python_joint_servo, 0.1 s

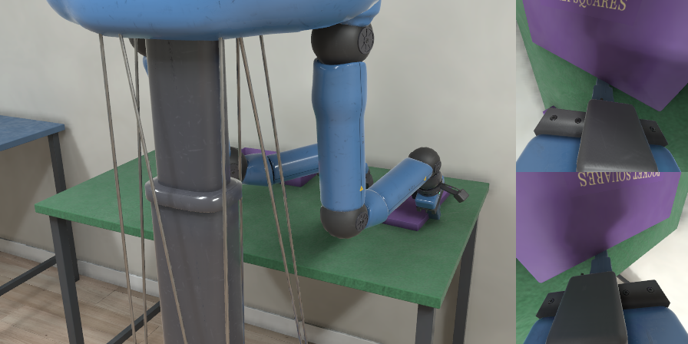R joints 17 -3 105 7 -69 -103, 527 -329 19, 56 -6 -83, 83 -6 56, 0. L joints -44 19 78 -22 -71 -48, 543 -120 17, 56 -4 -83, -83 6 -56, 0. Torso joints 669. Base. Camera -955 -587 667, 83 44 -34, 46 -89 -2
right.servo_j([0.304, -0.046, 1.839, 0.120, -1.211, -1.804])
right.gripper.move(0.000)
left.servo_j([-0.767, 0.328, 1.362, -0.386, -1.238, -0.832])
left.gripper.move(0.000)
torso.move(0.669)
base.move(0.000, 0.000, 0.000)

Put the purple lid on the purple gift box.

right.servo_j([0.165, -0.155, 1.950, 0.006, -1.202, -1.588])
left.servo_j([-0.709, 0.203, 1.540, -0.318, -1.243, -0.982])
